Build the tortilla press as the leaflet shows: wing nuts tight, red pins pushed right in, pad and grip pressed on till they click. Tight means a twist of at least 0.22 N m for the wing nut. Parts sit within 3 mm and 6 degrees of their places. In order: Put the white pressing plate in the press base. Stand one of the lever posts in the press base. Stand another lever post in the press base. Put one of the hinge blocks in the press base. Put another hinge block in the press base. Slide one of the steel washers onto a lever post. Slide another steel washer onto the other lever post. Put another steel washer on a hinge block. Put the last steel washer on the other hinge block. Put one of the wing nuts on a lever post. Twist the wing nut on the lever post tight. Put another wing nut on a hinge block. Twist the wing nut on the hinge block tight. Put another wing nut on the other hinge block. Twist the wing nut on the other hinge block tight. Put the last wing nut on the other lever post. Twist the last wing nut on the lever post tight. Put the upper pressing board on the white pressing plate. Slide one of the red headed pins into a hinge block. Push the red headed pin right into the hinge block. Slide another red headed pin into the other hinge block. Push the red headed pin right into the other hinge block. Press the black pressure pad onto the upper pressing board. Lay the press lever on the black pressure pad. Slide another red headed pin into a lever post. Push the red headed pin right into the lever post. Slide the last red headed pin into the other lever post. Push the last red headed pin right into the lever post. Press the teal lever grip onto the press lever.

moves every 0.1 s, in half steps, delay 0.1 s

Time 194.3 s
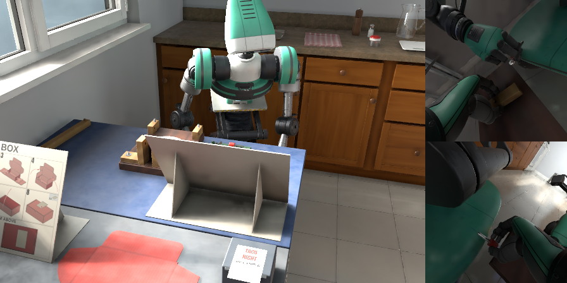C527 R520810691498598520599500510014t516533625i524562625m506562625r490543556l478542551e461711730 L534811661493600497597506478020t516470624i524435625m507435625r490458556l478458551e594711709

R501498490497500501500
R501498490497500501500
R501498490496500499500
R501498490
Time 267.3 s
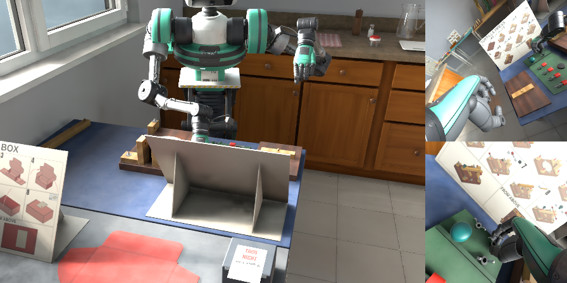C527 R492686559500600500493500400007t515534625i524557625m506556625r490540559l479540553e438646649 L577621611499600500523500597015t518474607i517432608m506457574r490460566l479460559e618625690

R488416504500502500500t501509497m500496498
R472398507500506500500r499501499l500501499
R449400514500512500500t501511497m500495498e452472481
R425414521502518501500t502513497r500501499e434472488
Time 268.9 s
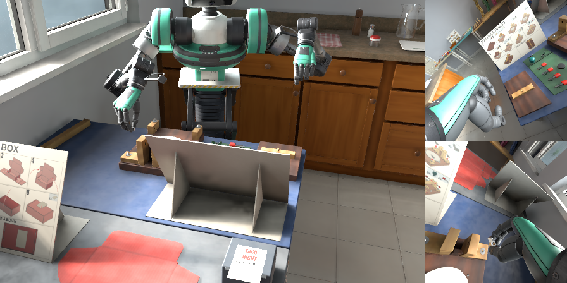C527 R424653578501600500442500418007t515534624i524557626m507556625r490543556l478542551e398641667 L577621611499600500523500597015t518474607i517432608m506457574r490460566l479460559e617625690

R490580505t501509498i498494498m499496498e491514531
R497560501e499512521
R500536500t501511496e502508511
R502516501
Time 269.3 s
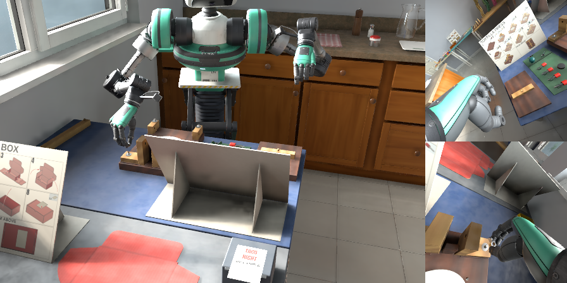C527 R422668579500600500441500419007t514534625i523557626m506555625r490543556l478542551e397644672 L577621610499600500523500597015t518474607i517432608m506457574r490460566l479460559e618625690

R501506503
hold
hold
hold
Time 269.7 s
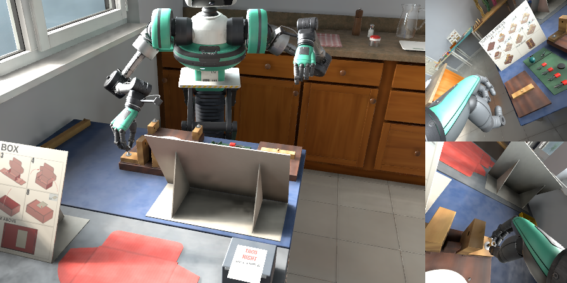C527 R422670579500600500441500419007t514534624i523557626m506556625r490543556l478542551e397644672 L577621611499600500523500597015t518474607i517432608m506457574r490460566l479460559e618625690

hold
R500500500
R501502498501500498500
R501506498
R500508500
R500508500501500498500
R500508500t501510497i499493497
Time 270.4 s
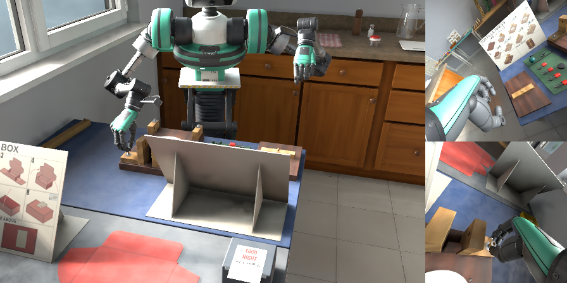C527 R422671579501600500441501419007t514534624i523557626m506556625r490543556l478542551e397644672 L577621610499600500523500597015t518474607i517432608m506457574r490460566l479460559e618625690

R500508500
R500508500
R500508500
R502508501
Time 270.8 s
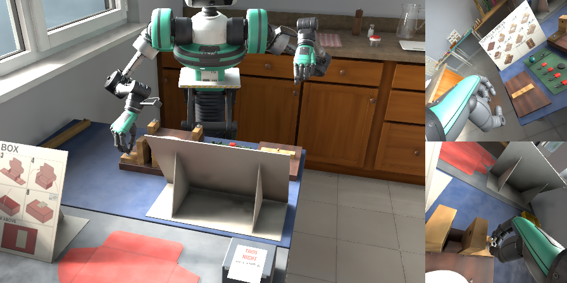C527 R422673578502600500441501419007t514534624i524556625m506556625r490543556l478542551e398645673 L577621611499600500523500597015t518474607i517432608m506457574r490460566l479460559e618625690

R501508503
hold
R500500500500500500500t502511497m500496498
Rt502512497i498493497m500495498
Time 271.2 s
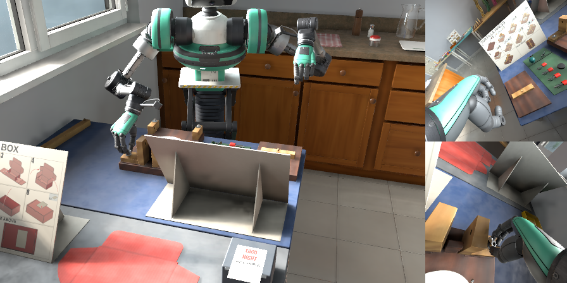C527 R422674578501600500441501419007t514534625i523556625m506555625r490543556l478542551e398645673 L577621611499600500523500597015t518474607i517432608m506457574r490460566l479460559e617625690

hold
Ri499493498
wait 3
R502500501499500502500t501506499i499497499m500498499
Rt499500500i500501500m500501500
Rt500499500i500501500
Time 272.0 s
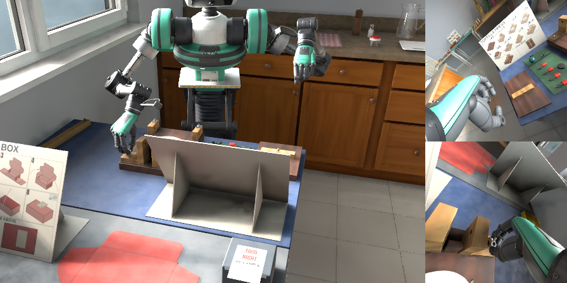C527 R422674579501600500441500419008t514533625i524557626m506556625r490543556l478542551e398645673 L577621611499600500523500597015t518474607i517432608m506457574r490460566l479460559e618625690

R500500500t500498500i500501500m500501500
R498500499t500498500i500502500m500502500
R499500497t500497500i500503500m500503500
R497498497t501493500i500510500m500510500r500500503l500499503
R499498496t501488499i500514500m500514500r500500504
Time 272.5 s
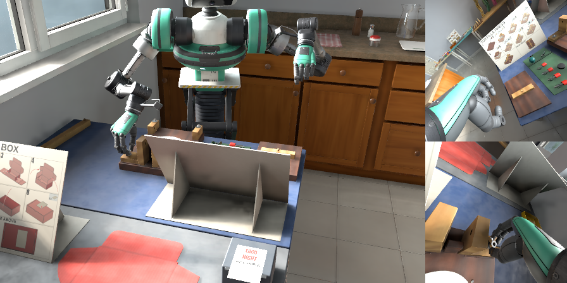C527 R422674578501600500441500419015t514530625i524560626m506560625r490543556l478541551e398645673 L577621611499600500523500597015t518474607i517432608m506457574r490460566l479460559e618625690

R503498484i500512500m500513500r500499504l501497504
R508500471r500498506l501499504
R502500463r500498504l501499504
R492500461t501500500r500498503
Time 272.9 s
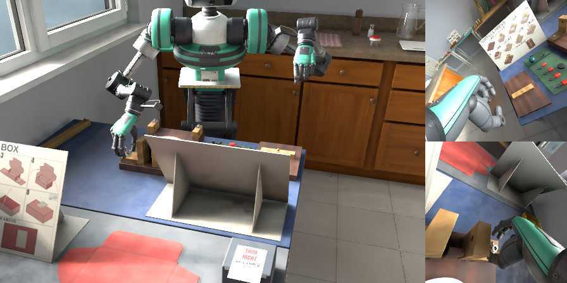C527 R423674574501600500441500419040t514519624i524574626m506574625r490541563l479539557e401645668 L577621611499600500523500597015t518474607i517432608m506457574r490460566l479460559e618625690

R479498469r500500502l500500502
R470498481r500500502
R465498496t500504500
R465500509t499505500
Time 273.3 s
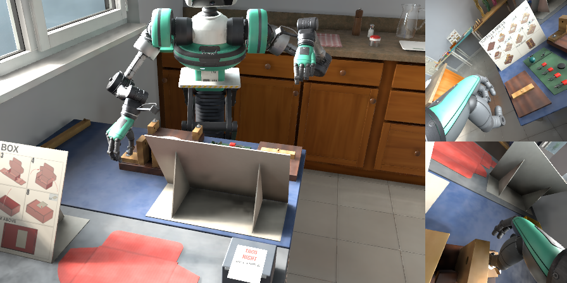C527 R419673568501600500441500419044t517515624i524574626m506575625r490541566l479539559e400644667 L577621611499600500523500597015t518474607i517432608m506457574r490460566l479460559e618625690

R471500522t497505500
R479500531t496505500
R494502536t494503500
R507502536
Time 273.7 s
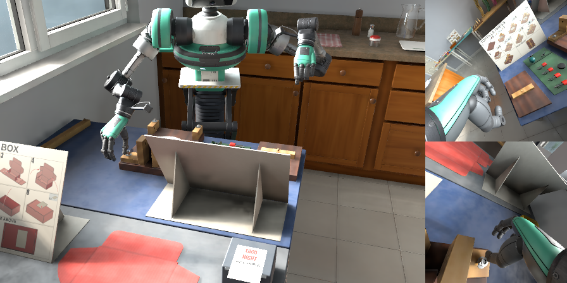C527 R414673572501600499441500419036t519523625i524574626m506575625r490540566l479539559e396643672 L577621610499600500523500597015t518474607i517432608m506457574r490460566l479460559e618625690

R522504529t494497500
R532502517t497495500
R535502502t499493500
R534500488t501493500
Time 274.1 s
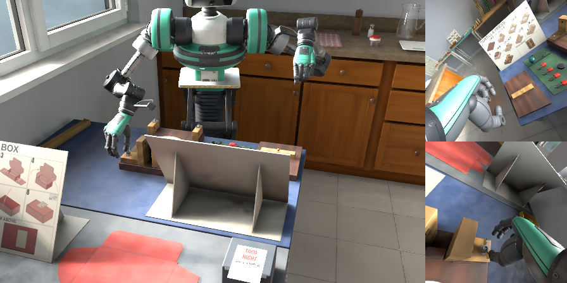C527 R418674577501600500441500419036t511523624i524574626m506575625r490540566l479539559e397645673 L577621611499600500523500597015t518474607i517432608m506457574r490460566l479460559e617625690

R525500477t503494500
R515498469t504496500
R499498466t506499500
R486498468
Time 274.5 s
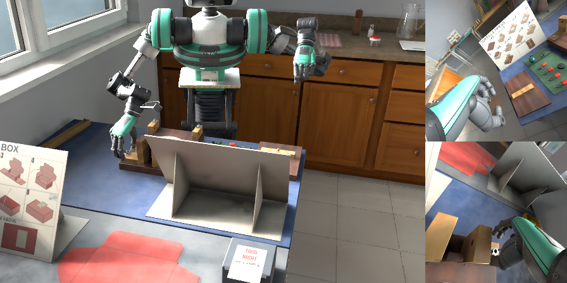C527 R423674572501600500441500419045t511514624i524574626m506575625r490540566l479539559e401645668 L577621611499600500523500597015t518474607i517432608m506457574r490460566l479460559e618625690

R474500476t506505501
R466500488t504507500e485488499
R465500505t502508500
R469500517t499509500
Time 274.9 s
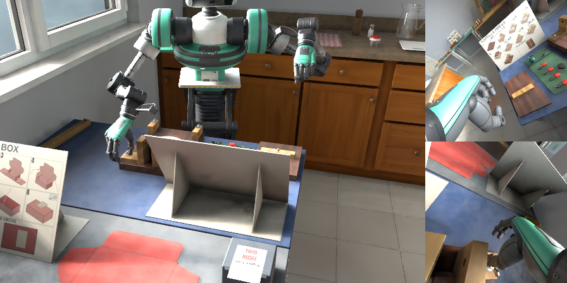C527 R418674568501600500441500419045t519514625i524574626m506575625r490540566l479539559e399643667 L577621611499600500523500597015t518474607i517432608m506457574r490460566l479460559e618625690

R476500528t497507500
R486500533t495506499
R502502537t493503499
R514502532t491499500
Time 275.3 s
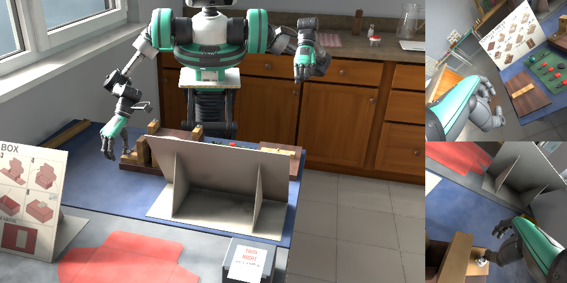C527 R414674573501600499441500419034t521526624i524574626m506575625r490540566l479539559e396643673 L577621610499600500523500597015t518474607i517432608m506457574r490460566l479460559e618625690

R526504524t491494501
R534504512t494492501
R537502496t498491501
R531500483t501492501
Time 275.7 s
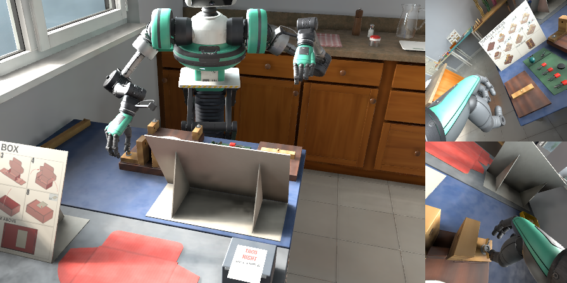C527 R419674577501600500441500419036t510524624i524574626m506575625r490540566l479539559e398645672 L577621611499600500524500597015t518474607i517432608m506457574r490460566l479460559e617625690

R520500473t503494500
R507500467t505496500
R494500468t507499500
R481500474t508503500
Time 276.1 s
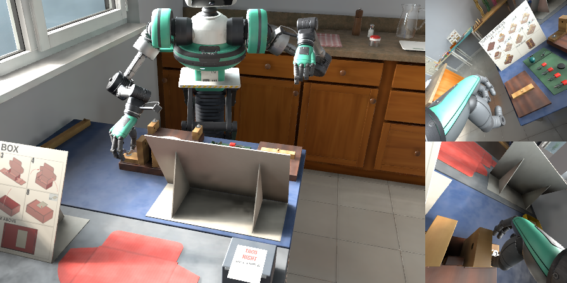C527 R422674571501600500441500419047t510513624i524574626m506575625r490540566l479539559e401645667 L577621611499600500523500597015t518474607i517432608m506457574r490460566l479460559e618625690

R470500483t506506500
R463500496t504509500
R466500512t501510500
R471500522t498510500
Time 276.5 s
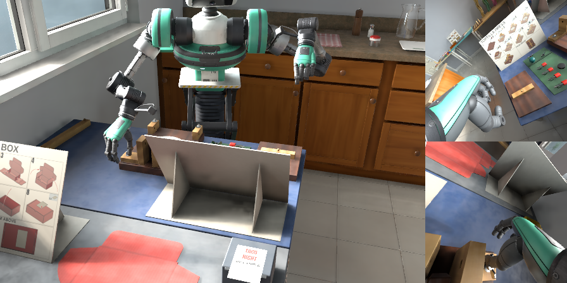C527 R417674569501600500441500419045t520515625i524574626m506575625r490540566l479539559e399644668 L577621611499600500523500597015t518474607i517432608m506457574r490460566l479460559e618625690

R481500519t496507500
Rt493505499
Rt493502499
Rt493499500
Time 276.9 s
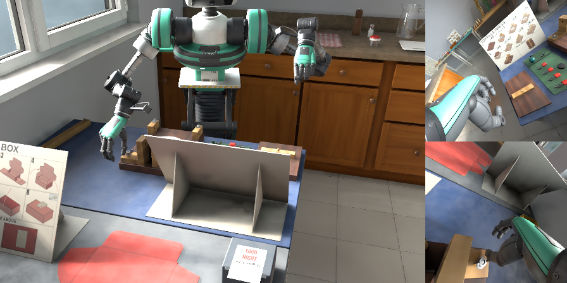C527 R414674571501600499441500419035t518525624i524574626m506575625r490540566l479539559e398643670 L577621610499600500523500597015t518474607i517432608m506457574r490460566l479460559e618625690

Rt494497500
R501502509t495495500
R501500522t497495500
R507500530t498494500e484498522
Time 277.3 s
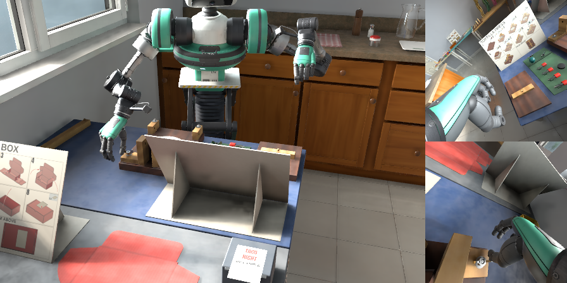C527 R414674572501600500441500419036t514524624i524574626m506575625r490540566l479539559e397644672 L577621610499600500523500597015t518474607i517432608m506457574r490460566l479460559e617625690

R519502530t498494501
R528502522t499493501
R535500508t501494501
R534498493
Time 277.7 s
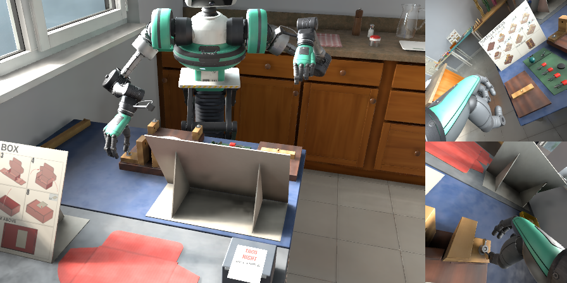C527 R417675578501600500441500419040t511519624i524574626m506575625r490540566l479539559e396644674 L577621611499600500523500597015t518474607i517432608m506457574r490460566l479460559e617625690

R529498478t503497500
R519500470t504498500
R505498466t505500500
R492498468t506502500
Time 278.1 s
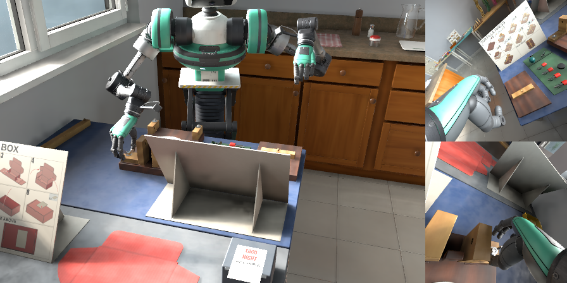C527 R423674573501600500441501419045t511514624i524574626m506575625r490540566l479539559e401645668 L577621611499600500523500597015t518474607i517432608m506457574r490460566l479460559e618625690

R479500474t506504500
R470500483t504506500
R465500496t502508500
R466500512t500509499
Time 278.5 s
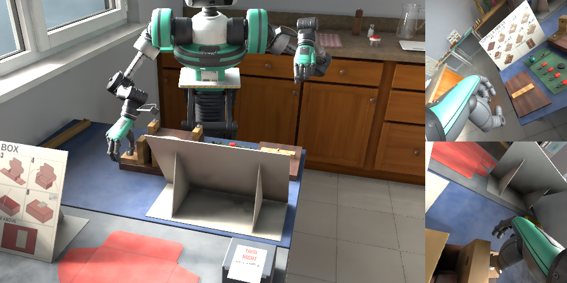C527 R418674568501600500441500419046t518514625i524574626m506575625r490540566l479539559e400644667 L577621611499600500523500597015t518474607i517432608m506457574r490460566l479460559e618625690

R473500524t498508499
R481500531t496506499
R494500536t494504500
R507502534t492501500
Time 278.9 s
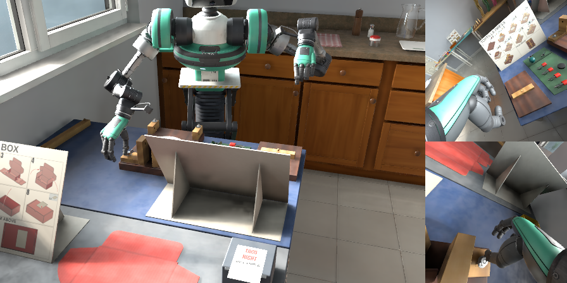C527 R414674573501600499441500419035t522524624i524574626m506575625r490540566l479539559e396644672 L577621610499600500523500597015t518474607i517432608m506457574r490460566l479460559e618625690

R522504529t491496500
R532504517t492493501
R537504502t495491501
R534502488t499491501
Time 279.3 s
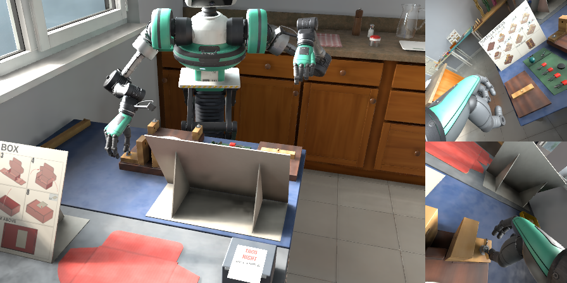C527 R418674577501600500441500419035t511525624i524574626m506575625r490540566l479539559e398645673 L577621611499600500524500597015t518474607i517432608m506457574r490460566l479460559e617625690

R525500477t502492501
R513500469t505495501e514494471
R499498466t507498501
R493498472t508502500
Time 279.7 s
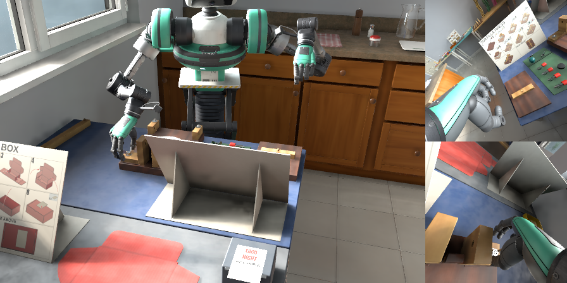C527 R422675572501600500441500419046t509513624i524574626m506575625r490540566l479539559e401644668 L577621611499600500523500597015t518474607i517432608m506457574r490460566l479460559e617625690

R493500485t507505500
R499500497t505508499
R504498506t503508499
R507488509t500501500i500495500m500496500
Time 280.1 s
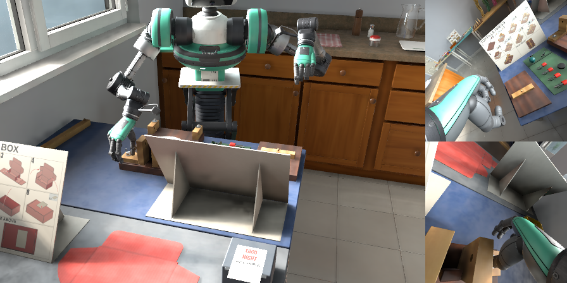C527 R422675569501600500441500419045t517514624i524574626m506575625r490540566l479539559e401644667 L577621611499600500523500597015t518474607i517432608m506457574r490460566l479460559e618625690

R504470506t498499500i500494500m500490500
R501462504499494502500i500494500m500495500
R501472504499480502500i500494500m500495500
R500488506497460501500t499505500i499498500m500499500
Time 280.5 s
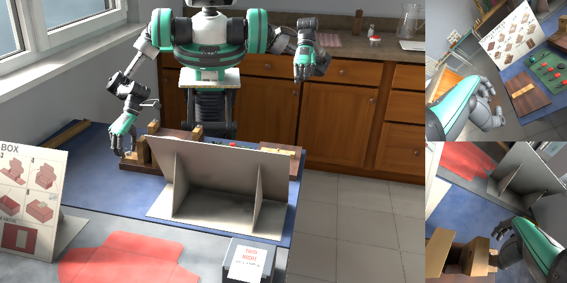C527 R422669571500600499444499417038t516515624i524568626m506568625r490540566l479539559e399643667 L577621610499600500523500597015t518474607i517432608m506457574r490460566l479460559e617625690

R499496510495442502500t499502500i500498500
R498498512493428502500t500507500m500498500
R498500512492422499500t500511500i500499500
R498500512490422499500t500504500i500498500
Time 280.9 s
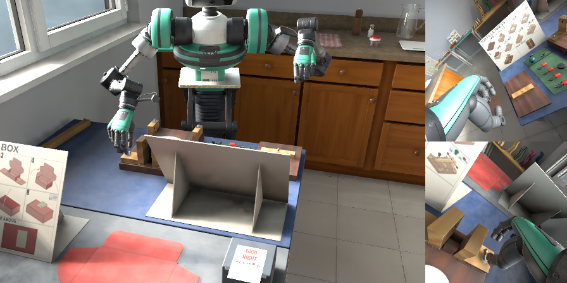C527 R422668572499600495486495401030t515520624i524565626m506565625r490540566l479539559e389638676 L577621611499600500523500597015t518474607i517432608m506457574r490460566l479460559e617625690

R498500512491422497500t500501500i500499500
R498500512492420497500t500504500
R496498511493420495500t500505499i500499499m500498499
R496498511492420493500t500502500i500501500m501500500
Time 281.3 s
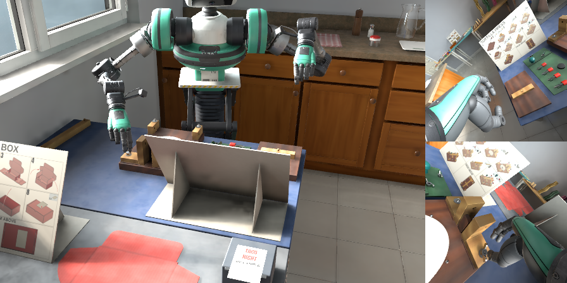C527 R422668575504599490543490410023t515526624i524564626m506564625r490540566l479539559e382631680 L577621611499600500523500597015t518474607i517432608m506457574r490460566l479460559e617625690

R497498509493420491500t500502500
R497500509494420492500
R499498508494420492500m500501500
R499498508497422490500
